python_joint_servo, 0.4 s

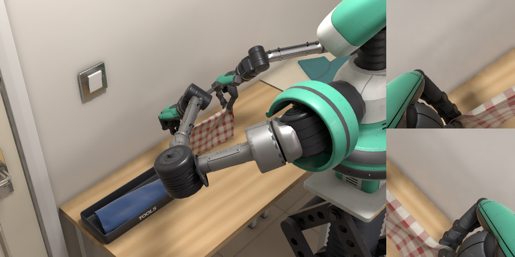R joints 65 38 -78 101 38 -64 55, 526 -61 136, -1 1 -100, 97 24 0, 0, tips 16 32 124, 22 45 124, 6 43 123, -10 43 56, -22 42 51. L joints 61 48 -74 106 35 -69 65, 524 149 139, 0 -1 -100, -100 -3 0, 0, tips 15 -31 123, 21 -45 124, 5 -44 124, -10 -43 56, -22 -42 51. Torso joints 324. Base. Camera -503 1033 1227, 58 -53 -62, -69 -72 -3
right.servo_j([1.126, 0.656, -1.364, 1.755, 0.668, -1.113, 0.953])
right.gripper.move(0.000)
right.move_thumb(0.016, 0.032, 0.124)
right.move_index(0.022, 0.045, 0.124)
right.move_middle(0.006, 0.043, 0.123)
right.move_ring(-0.010, 0.043, 0.056)
right.move_little(-0.022, 0.042, 0.051)
left.servo_j([1.061, 0.837, -1.293, 1.858, 0.606, -1.201, 1.127])
left.gripper.move(0.000)
left.move_thumb(0.015, -0.031, 0.123)
left.move_index(0.021, -0.045, 0.124)
left.move_middle(0.005, -0.044, 0.124)
left.move_ring(-0.010, -0.043, 0.056)
left.move_little(-0.022, -0.042, 0.051)
torso.move(0.324)
base.move(0.000, 0.000, 0.000)

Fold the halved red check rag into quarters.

right.servo_j([1.101, 0.657, -1.375, 1.756, 0.643, -1.103, 0.965])
right.move_thumb(0.018, 0.051, 0.117)
right.move_index(0.019, 0.035, 0.120)
right.move_middle(0.005, 0.036, 0.119)
right.move_little(-0.021, 0.042, 0.051)
left.servo_j([1.035, 0.838, -1.304, 1.860, 0.579, -1.187, 1.144])
left.move_thumb(0.017, -0.051, 0.117)
left.move_index(0.019, -0.035, 0.120)
left.move_middle(0.004, -0.036, 0.119)
left.move_ring(-0.010, -0.043, 0.055)
left.move_little(-0.021, -0.042, 0.051)
